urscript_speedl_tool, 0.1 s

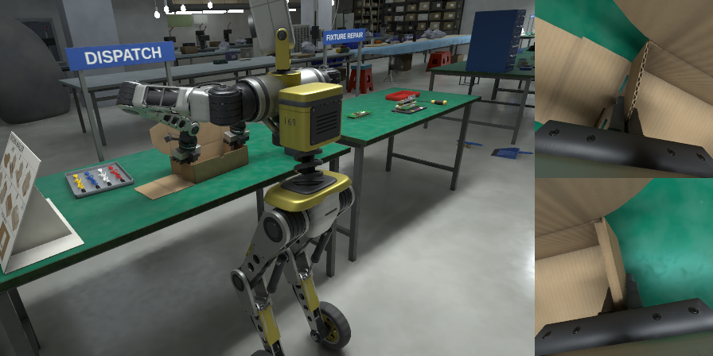R -170 529 1487, -19 96 19, 70 0 71, 9. L -354 535 1307, -24 96 14, 51 0 86, 2. Base. Camera 552, -2 40 92, 100 4 0

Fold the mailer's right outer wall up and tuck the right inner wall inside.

speedl(in_tool([0.000, 0.000, 0.005, 0.00, 0.00, 0.00]), a=5) # right
rq_move(237) # right
speedl(in_tool([0.000, 0.000, 0.000, 0.00, 0.00, 0.00]), a=5) # left
rq_move(255) # left
set_base([0.000, 0.000, 0.00])
